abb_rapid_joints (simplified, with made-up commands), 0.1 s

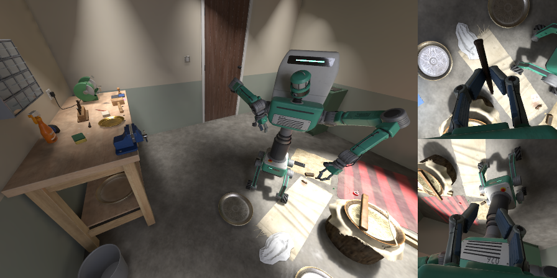R joints 139 38 51 106 -31 -72 79, 414 -178 921, -23 34 -91, -58 -80 -15, 30. L joints 130 41 23 114 -58 -25 -12, 488 276 692, 18 -35 -92, -76 -64 9, 10. Torso joints 104. Base. Camera 1492 -112 1515, -74 -36 -57, -45 89 1
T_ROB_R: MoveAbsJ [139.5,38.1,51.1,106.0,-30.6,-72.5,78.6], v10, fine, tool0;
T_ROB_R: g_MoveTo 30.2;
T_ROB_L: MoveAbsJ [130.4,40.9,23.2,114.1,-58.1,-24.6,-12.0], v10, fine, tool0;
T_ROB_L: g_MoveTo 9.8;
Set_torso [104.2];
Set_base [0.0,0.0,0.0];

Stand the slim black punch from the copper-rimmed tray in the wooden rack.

T_ROB_R: MoveAbsJ [134.1,34.6,52.3,101.8,-21.0,-63.3,89.6], v400, fine, tool0;
T_ROB_L: MoveAbsJ [130.1,39.2,30.9,114.8,-55.7,-26.3,-14.9], v400, fine, tool0;
T_ROB_L: g_MoveTo 0.0;
Set_torso [105.3];
